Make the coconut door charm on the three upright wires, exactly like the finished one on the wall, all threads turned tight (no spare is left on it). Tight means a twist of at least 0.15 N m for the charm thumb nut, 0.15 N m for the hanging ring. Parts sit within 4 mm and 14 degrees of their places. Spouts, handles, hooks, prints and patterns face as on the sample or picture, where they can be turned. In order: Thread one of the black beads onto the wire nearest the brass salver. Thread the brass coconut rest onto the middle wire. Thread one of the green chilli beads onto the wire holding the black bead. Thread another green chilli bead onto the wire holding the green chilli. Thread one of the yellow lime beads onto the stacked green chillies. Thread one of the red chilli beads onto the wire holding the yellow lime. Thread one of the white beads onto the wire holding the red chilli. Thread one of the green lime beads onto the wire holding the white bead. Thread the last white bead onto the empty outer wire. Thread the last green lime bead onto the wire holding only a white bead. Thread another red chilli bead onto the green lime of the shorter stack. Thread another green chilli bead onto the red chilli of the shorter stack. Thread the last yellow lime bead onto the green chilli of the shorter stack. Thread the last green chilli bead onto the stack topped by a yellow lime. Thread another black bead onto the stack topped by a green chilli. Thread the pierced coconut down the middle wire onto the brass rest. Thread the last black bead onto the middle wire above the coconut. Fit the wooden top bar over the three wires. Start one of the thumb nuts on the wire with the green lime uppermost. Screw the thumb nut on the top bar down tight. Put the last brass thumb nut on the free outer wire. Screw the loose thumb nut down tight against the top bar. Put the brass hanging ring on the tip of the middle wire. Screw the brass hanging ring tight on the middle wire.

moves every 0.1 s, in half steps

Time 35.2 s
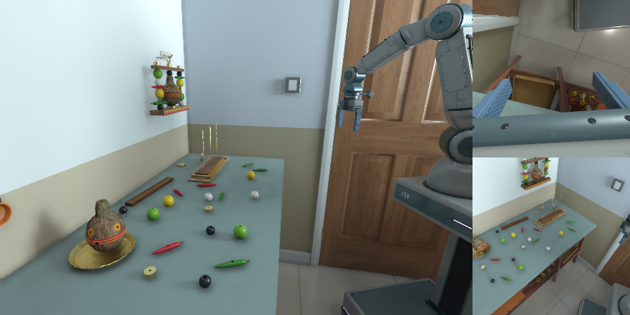C517 R630548537500600500521500402110e666453466

hold
R500496500
R500486500e500486500
R500470500e498468501
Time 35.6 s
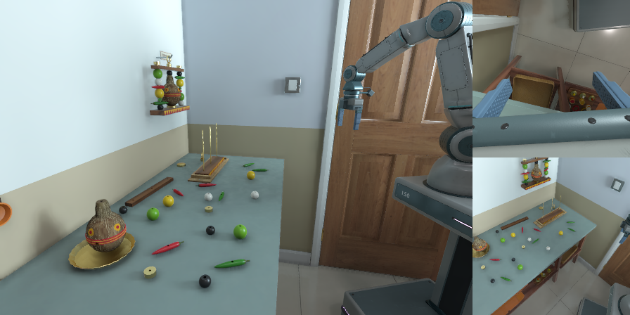C517 R630547537501600500521500402110e666452466

R500458500e500456500
R500450500e504456499
R500450500e504458499
R500452500e501458498
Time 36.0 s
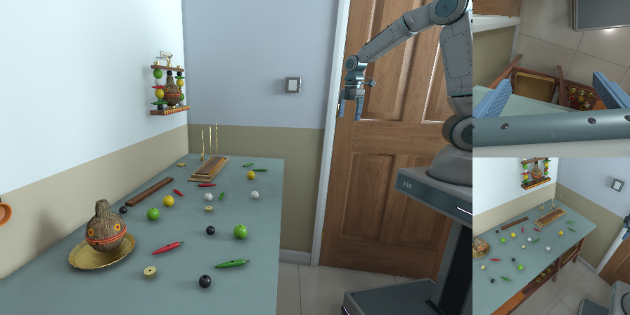C517 R630536537501600500521500402110e667442465

R500456500e500458500
R500460500e500458500
R500462500e498458501
R500458500e500458500
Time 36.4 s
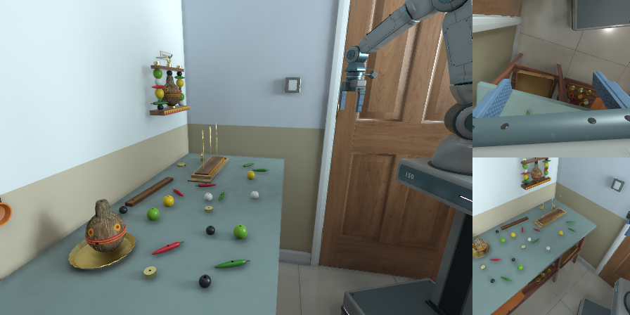C517 R630527537500600500521500402110e667433465

R500458500e500458500
R500458500e500458500
R500462500e498458501
R500472500e495460504
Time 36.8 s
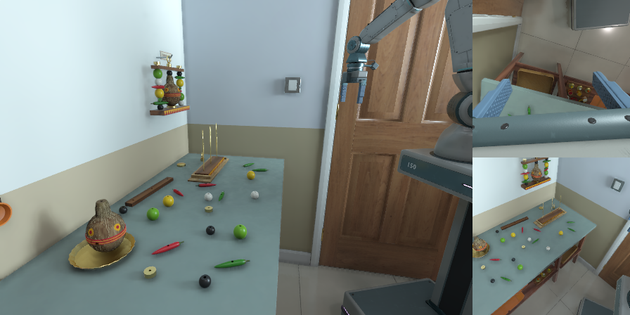C517 R630518537500600500521500402110e667424465

R500486500e495476504
hold
hold
hold
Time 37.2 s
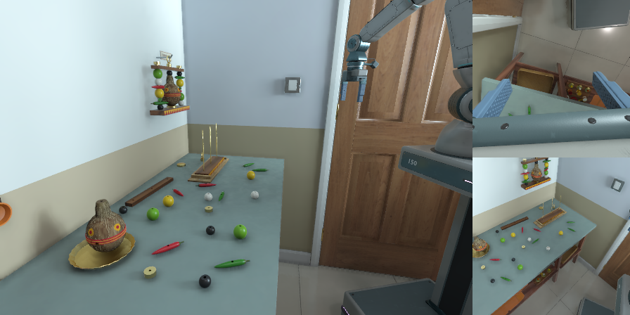C517 R630517537501600500521500402110e666421466

hold
hold
B503500498
B511500494
B521500488
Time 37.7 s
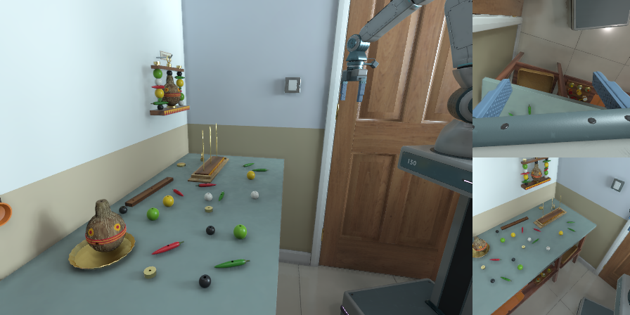C517 R629517537500600500520500402110e664421466

B531499481
B541499475
B549499472
B555499470
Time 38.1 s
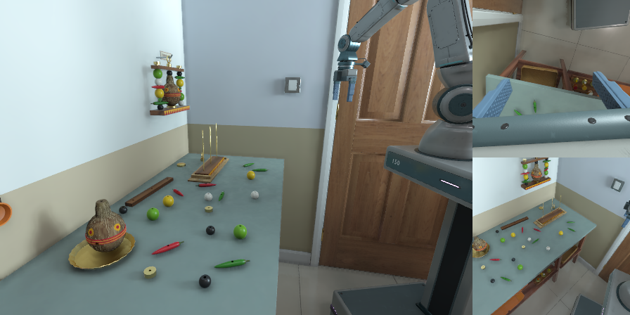C517 R619517539500600500514500401110e649421465

B561498465
B565498461
B568497461
R500500500 B569497461
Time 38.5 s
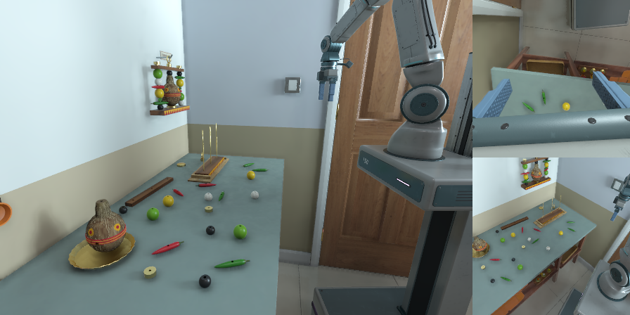C517 R601517544500600500502500400110e624421467

B569497462
B567498464
B564498465
B560498466
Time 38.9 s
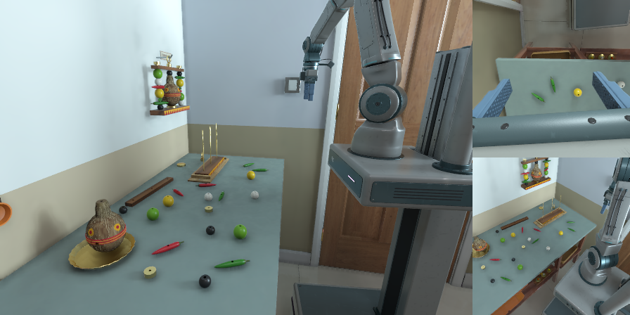C517 R583517551500600500491500400110e597421472

B553498469
B546499475
B537499480
B528499485
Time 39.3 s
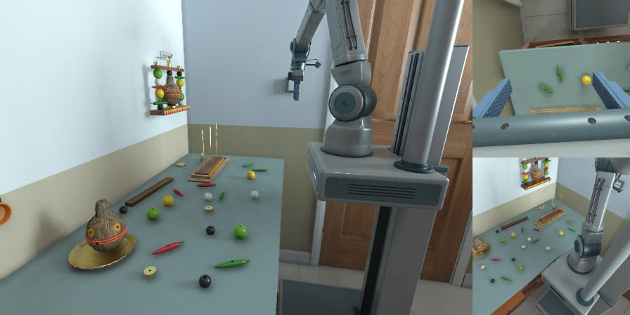C517 R573517556500600500484500401110e579421477

B518499489
R502500499 B509499496
hold
hold
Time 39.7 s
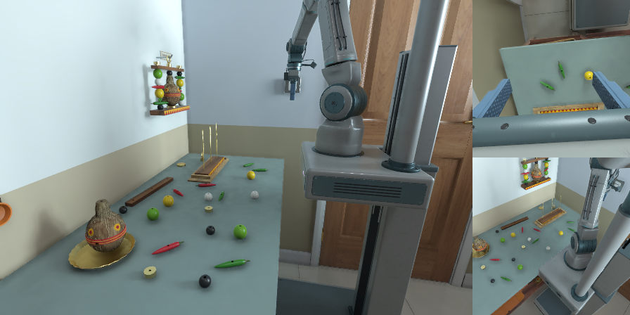C517 R569517558500600500481500402110e574421479

hold
hold
R490508480498498488460 B500500500
R477518457496494474460
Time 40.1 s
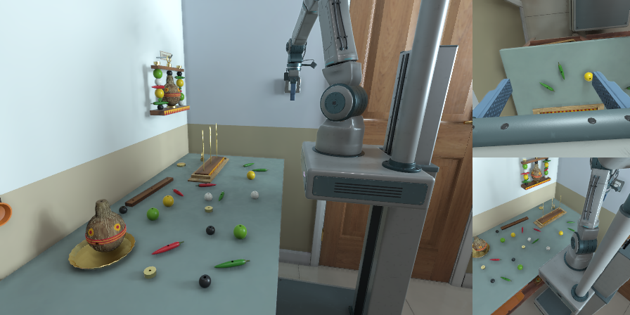C517 R568518557504600499482500402096e574421478

R460530428494490458460
R450540409492488446475
R445544400493488442500
R442544396494488443500
